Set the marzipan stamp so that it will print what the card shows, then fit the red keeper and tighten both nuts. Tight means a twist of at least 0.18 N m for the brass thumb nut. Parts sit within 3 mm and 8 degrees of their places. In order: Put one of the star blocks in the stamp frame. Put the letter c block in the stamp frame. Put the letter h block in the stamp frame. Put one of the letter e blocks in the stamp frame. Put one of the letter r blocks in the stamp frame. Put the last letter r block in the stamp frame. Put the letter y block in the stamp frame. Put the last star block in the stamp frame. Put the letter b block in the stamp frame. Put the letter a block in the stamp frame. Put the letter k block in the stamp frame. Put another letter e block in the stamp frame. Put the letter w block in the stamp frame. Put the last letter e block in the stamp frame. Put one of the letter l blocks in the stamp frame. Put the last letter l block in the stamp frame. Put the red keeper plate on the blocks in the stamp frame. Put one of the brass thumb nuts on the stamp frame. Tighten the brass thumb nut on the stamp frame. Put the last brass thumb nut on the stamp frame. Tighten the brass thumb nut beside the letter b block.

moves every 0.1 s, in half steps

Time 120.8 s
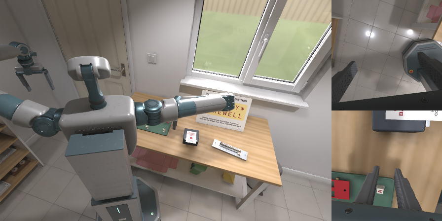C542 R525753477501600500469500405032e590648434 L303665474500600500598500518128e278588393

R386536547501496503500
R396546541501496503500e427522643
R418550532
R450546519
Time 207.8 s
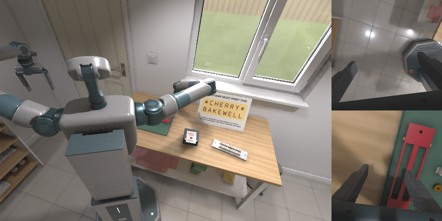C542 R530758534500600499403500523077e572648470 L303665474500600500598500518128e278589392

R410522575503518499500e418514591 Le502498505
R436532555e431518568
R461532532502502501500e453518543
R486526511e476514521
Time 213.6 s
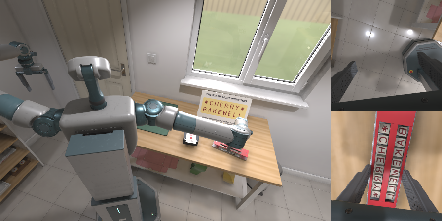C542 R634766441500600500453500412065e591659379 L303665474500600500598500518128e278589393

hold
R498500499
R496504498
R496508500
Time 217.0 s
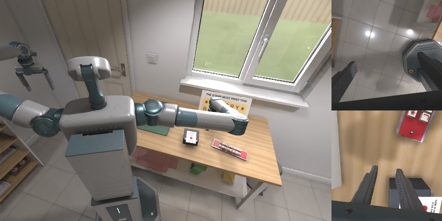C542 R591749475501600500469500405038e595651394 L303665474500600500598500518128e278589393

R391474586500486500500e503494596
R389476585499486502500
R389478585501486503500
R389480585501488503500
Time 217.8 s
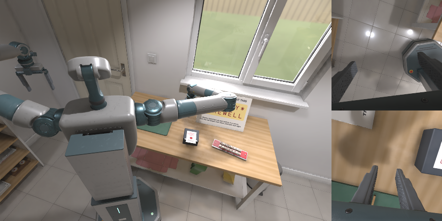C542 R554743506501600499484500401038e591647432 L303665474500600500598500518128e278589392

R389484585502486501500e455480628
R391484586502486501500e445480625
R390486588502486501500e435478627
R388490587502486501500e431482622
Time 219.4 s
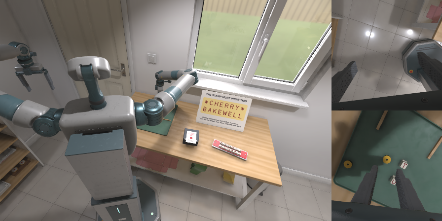C542 R495746553500600500506500400038e546645493 L303665474500600500598500517128e278589392

hold
hold
hold
hold
R502498496
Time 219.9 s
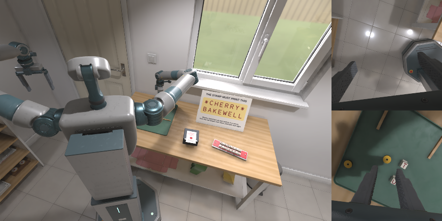C542 R495747553500600500506500400038e546645493 L303665474500600500598500518128e278589392

R505498496
hold
hold
hold
R501500498
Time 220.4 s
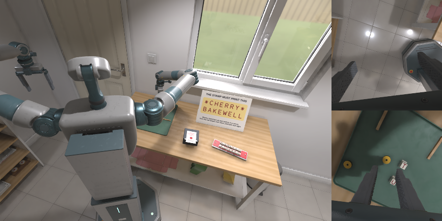C542 R496747553500600500506500400038e547645493 L303665474500600500598500518128e278589392

R501508498e494512504 L501508498e501506507
R501524498e494526504 L501524498e501522507
R501542498e494544504 L502542496e501540507
R501558498e494558504 L501558498e501552507
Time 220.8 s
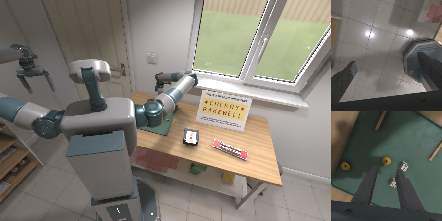C542 R496752553500600500506500400038e546649493 L303670474500600500598500517128e278592392

R499564497e494564504 L501564498e501556507
R499562497e494562504 L501562498e501556507
R501554498e494558504 L502554496e502554505
R501548498e496556503 L502548496e502554505
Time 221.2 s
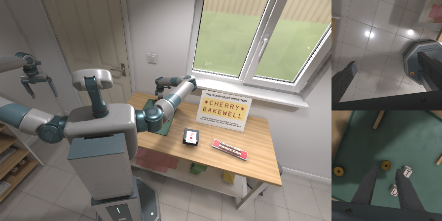C542 R496762553500600500506500400038e546659493 L303681474500600500598500518128e278602392

R501538498e497552501 L502540496e503550504
R501524498 L501524498e503534504
hold
hold
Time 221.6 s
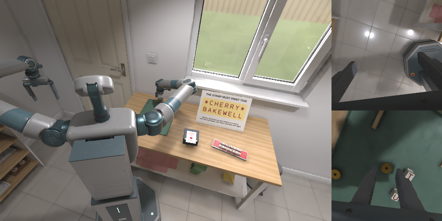C542 R496766553500600500506500400038e547665493 L303685474500600500598500518128e278609392

hold
hold
hold
R498516499
R498532499
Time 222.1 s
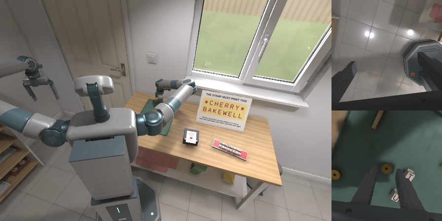C542 R496768553500600500506500400038e547665493 L303685474500600500598500518128e278609392

R498542499
R500538500
R500530500
R501518498
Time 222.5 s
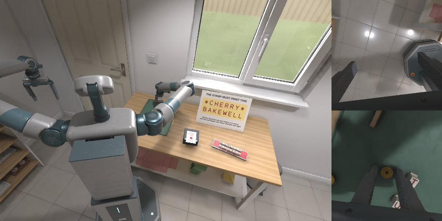C542 R495774553500600500506500400038e545669494 L303685474500600500598500518128e278609392

R501508498
hold
R501500498
R501500498500500500462
hold
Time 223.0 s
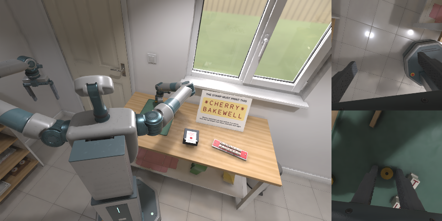C542 R496775553500600500506500400026e545670494 L303685474500600500598500517128e278609392

R501498498
hold
R501484498
R502462496
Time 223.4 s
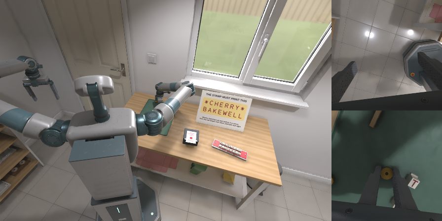C542 R496774553500600500506500400024e545670494 L303685474500600500598500518128e278609392

R521444481500498500500
R550440456500494500500
R582454432499488502500e585470440
R602476415499480502500e597482424
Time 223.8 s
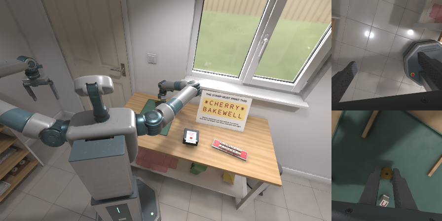C542 R504765546500600501510501401024e554665488 L303685474500600500598500517128e278609392

R609492410497474501500e595492416
R611500411498468499500e590500411
R612500413498468499500e586502407
R612498413498468499500e582502400
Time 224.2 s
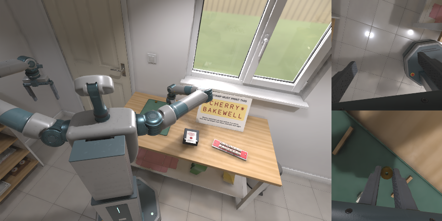C542 R523765531500600500528500404024e570664472 L303685474500600500598500518128e278609392

R613498414498468499500e576504395
R615496415500466500500e571506392
R616496418500466500500e564506387
R617496420500468500500
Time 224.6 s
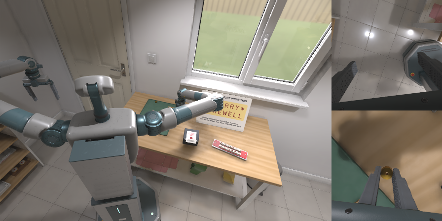C542 R543765517500600500547501412024e583664452 L303685474500600500598500518128e278609392

R618494423498468499500
R618494423498468499500
R618494423499468497500
R619494421501468498500
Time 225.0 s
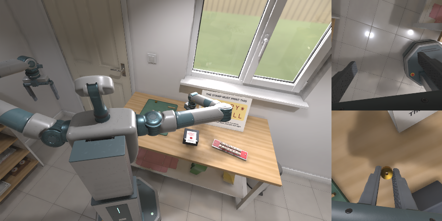C542 R563764504500600500563500422024e591667432 L303685474500600500598500518128e278609392

R616492418501468498500
R613490414500468500500
R609488410498468499500e511520386
R605486408498466499500
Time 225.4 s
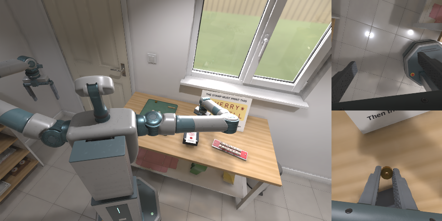C542 R583763489499600500577500436024e595669411 L303685474500600500598500518128e278609393

R599484402499466497500
R594482395499468497500e495512390
R586480389501470498500e489512385
R580478383500476500500e485510389
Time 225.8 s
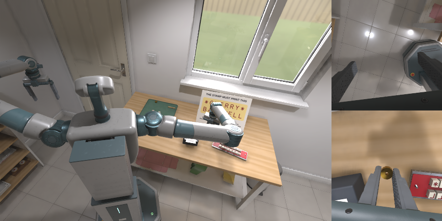C542 R599760472500600500587500451024e594672392 L303685474500600500598500518128e278609393

R573488387500482500500e482508399
R566506392e481508414
R549524417
R530536450
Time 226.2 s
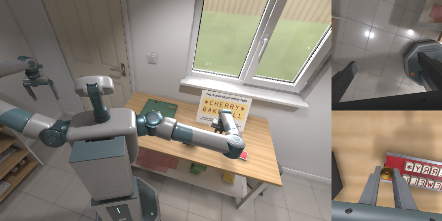C542 R610761455500600500590501457024e591674375 L303685474500600500598500518128e278609393

R511534479
hold
hold
hold
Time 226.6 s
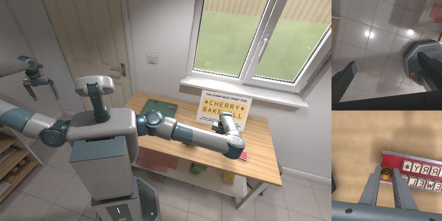C542 R610765454500600500590500457024e591674375 L303685474500600500598500518128e278609393

R499498497
hold
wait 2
R497498501
hold
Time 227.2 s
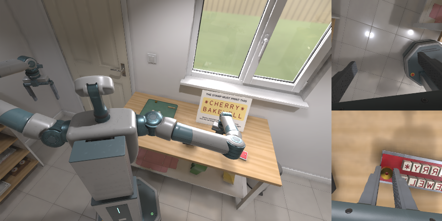C542 R610765453500600500590500457024e591674375 L303685474500600500598500518128e278609393

hold
hold
R499506497
R497512496
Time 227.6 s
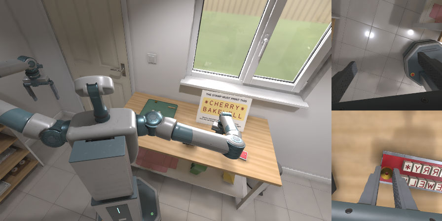C542 R610766454500600500590500457024e591674375 L303685474500600500598500518128e278609393

R497516496
R499512497
R499508497
R499506497
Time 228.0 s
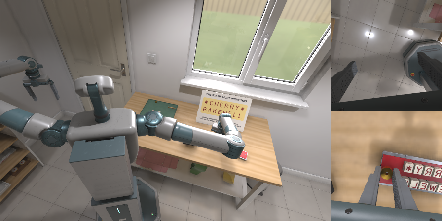C542 R610768453500600500590500457024e591674375 L303685474500600500598500518128e278609393

R498506499
R498506499
R498508499
Re499510502
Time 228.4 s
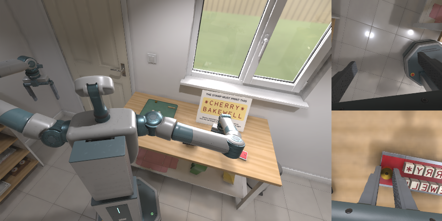C542 R610770453500600500590500456024e591674376 L303685474500600500598500517128e278609393

R498502499
hold
L499500497
hold
hold
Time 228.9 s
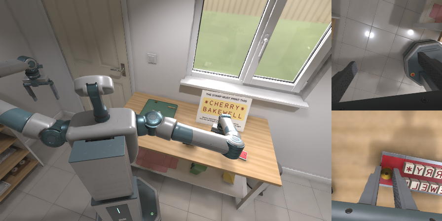C542 R610770453500600500590500456024e591675376 L303685474500600500598500517128e278608393

R498502499500544500500
R498502499500590500500e499508497
R498502499500626500500e497516496
R498502499502634501500
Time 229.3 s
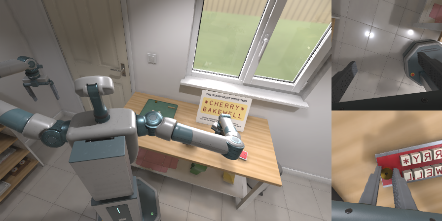C542 R610770453500600499558499419023e591676375 L303685474500600500598500518128e278609393

R498502499502636501500e496516494
R498502499502636501500e496516494
R498502499500638500500e496524495
R498502499500638500500
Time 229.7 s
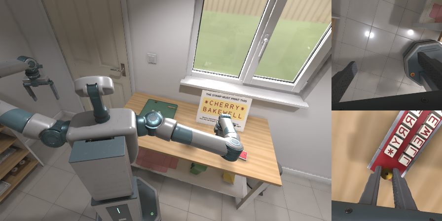C542 R610770453500600499482499402023e590679375 L303685474500600500598500518128e278609393

R498500499502638501500e496520495
R498500499502638501500e496520495
R498500499502638501500e494526495
R498500499500638500500
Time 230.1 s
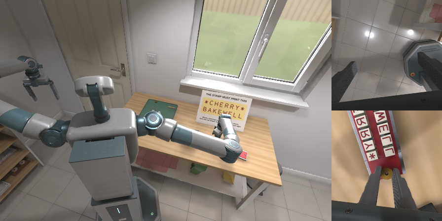C542 R610770453500600499416500446023e590682374 L303685474500600500598500518128e278609393

R498500499502638501500e494524495
R498500499502636501500e494526495
R498500499502636501500e492530494
R498500499500636500500e493528496
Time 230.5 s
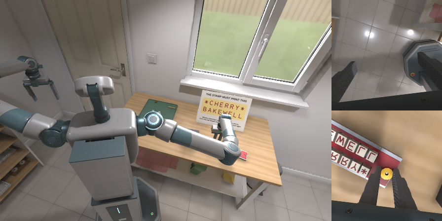C542 R610770453500600500403500523023e589686373 L303685474500600500598500518128e278609393

R498500499500638500500e492530498
R498500499500638500500
R498500499500638500500e492528498
R498500499500638500500e490532497
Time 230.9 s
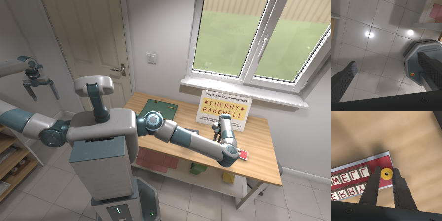C542 R610770453500600500441500581023e587690373 L303685474500600500598500517128e278609393

R498500499500638500500e488538496
R498500499500638500500
R498500499500638500500e488536501
R498500499500638500500e487540500
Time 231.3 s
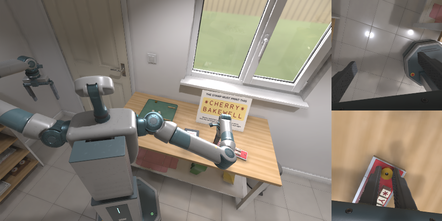C542 R610770453500600500528500596023e586696373 L303685474500600500598500518128e278609393

R498500499500638500500
R498500499500636500500e485542503
R499500497500636500500
R499500497500630500500e483546507
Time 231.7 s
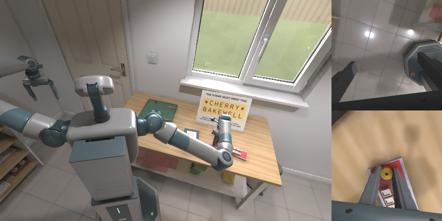C542 R610770453500600500588500547023e583703373 L303685474500600500598500518128e278609393

R498500499500592500500
R498500499500550500500
R498498499
R498498499500504500511
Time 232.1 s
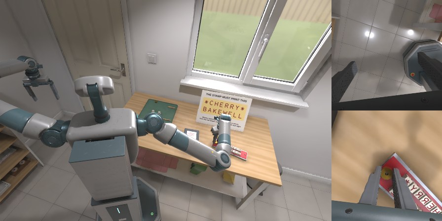C542 R610770453500600500599500517023e582707374 L303685474500600500598500518128e278609393

R499496497
R499496497500492500500
R499496497500454500500e505486496
R499496497502412501500
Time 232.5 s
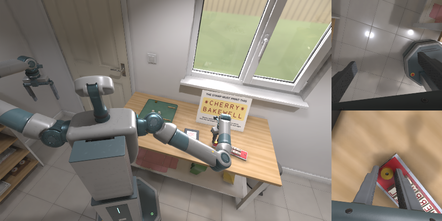C542 R610770454500600500595500531034e582706374 L303685474500600500598500518128e278609393

R501496498500378500500e514462494
R501498498500366500500
R500498500500362500500e513464497
R498498499500362500500
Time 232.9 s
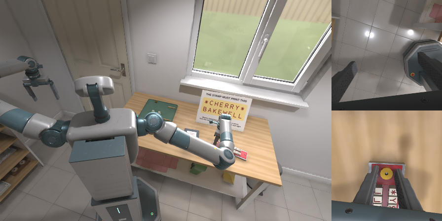C542 R610770454500600500555500584034e585699373 L303685474500600500598500518128e278609393

R499498497502364501500e510468498
R498498499502364501500e510466498
R499498497502364501500e509470500
R499498497501362498500e509470500
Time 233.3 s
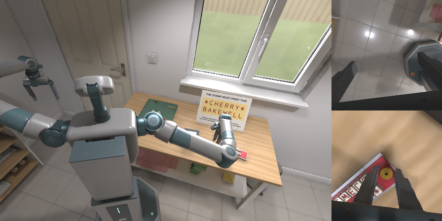C542 R610770453499600500467500594034e587693373 L303685474500600500598500518128e278609393

R499498497501362498500
R500498500501362498500e508472502
R500498500500362500500e507474504
R499498497500364500500
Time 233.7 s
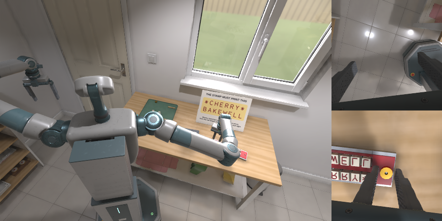C542 R610770454500600500408500540034e588688373 L303685474500600500598500518128e278609393

R499498497500364500500e505478503
R499498497500364500500
R498498499500362500500e504484505
R498498499500362500500
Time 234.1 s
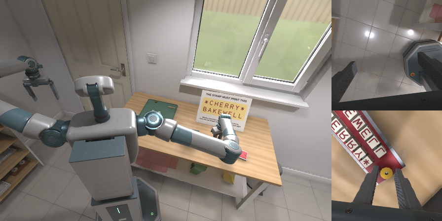C542 R610770453500600500408500461034e589683374 L303685474500600500598500518128e278609393

R499498497500362500500e504482505
R501498498500362500500e504482505
R499498497500362500500
R500498500500364500500e504480505
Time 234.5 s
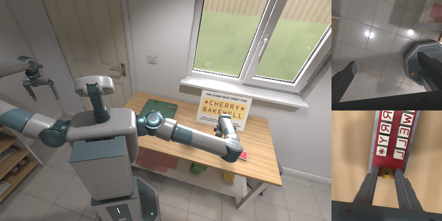C542 R610770453500600500465500406034e590680374 L303685474500600500598500518128e278609393

R498498499500364500500e504480505
R498498499500364500500e504488506
R499498497500362500500e503486504
R499498497500370500500
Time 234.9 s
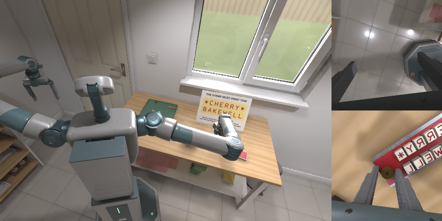C542 R610770454500600500544500410034e590677375 L303685474500600500598500518128e278609393

R499498497500408500500e503488504
R499498497500452500500
hold
hold
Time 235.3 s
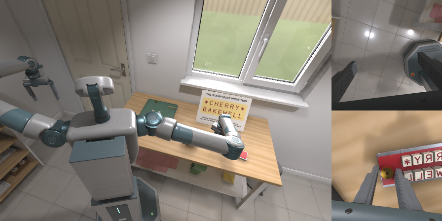C542 R610770453500600500569500428034e591676375 L303685474500600500598500518128e278609393

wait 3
R501498498500500500466
hold
hold
R500496500501508498500
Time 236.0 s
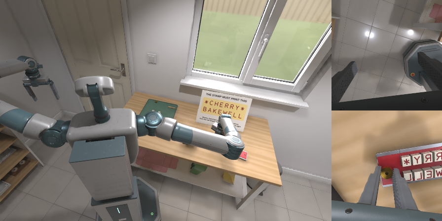C542 R610770453500600500569500428024e591676375 L303685474500600500598500518128e278609393

R500496500501544498500e498508499
R500498500500588500500
R500498500500622500500e498514499
R501498498500634500500e497514496
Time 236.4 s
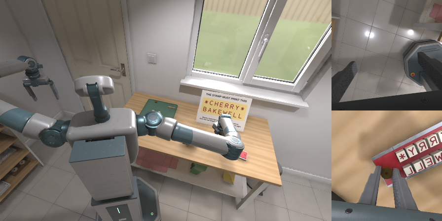C542 R610770453500600500535500406024e591677375 L303685474500600500598500517128e278609393

R501498498500638500500e496522495
R501498498500638500500
R501498498500638500500e496518498
R501498498500636500500e496520498
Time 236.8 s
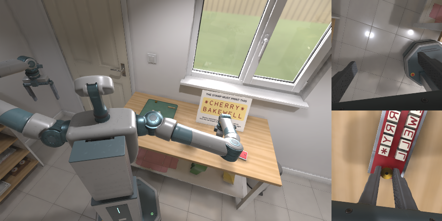C542 R610770454500600500456500410024e590680374 L303685474500600500598500518128e278609393

R501498498500636500500e496522495
R499498497500638500500e496520495
R499498497500638500500e495524497
R499498497500638500500
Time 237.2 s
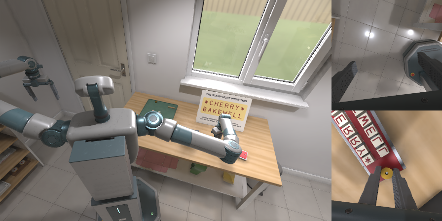C542 R610770454500600500408500461024e589683374 L303685474500600500598500518128e278609393

R499498497500638500500e495522497
R499498497500638500500e495522497
R499498497500638500500e493528496
R499498497500636500500e492530498
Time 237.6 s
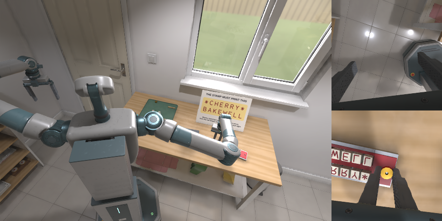C542 R610770454500600500409500541024e588687373 L303685474500600500598500518128e278609393

R499498497502636501500
R499498497502638501500e492528498
R499500497500638500500e490532497
R499500497500638500500
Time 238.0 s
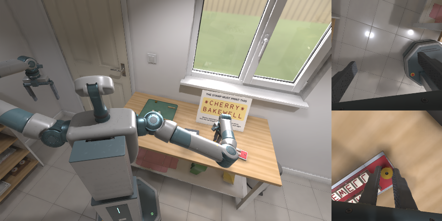C542 R610770454500600500467500594024e587692373 L303685474500600500598500518128e278609393

R499500497500638500500e487538498
R499500497502638501500
R499500497500638500500e486544502
R498500499500636500500
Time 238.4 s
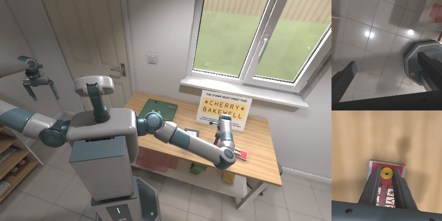C542 R610770453500600500555500583024e585698373 L303685474500600500598500518128e278609393

R498500499500636500500e484546505
R498500499500630500500
R501500498500592500500
R501500498500548500500e494518504
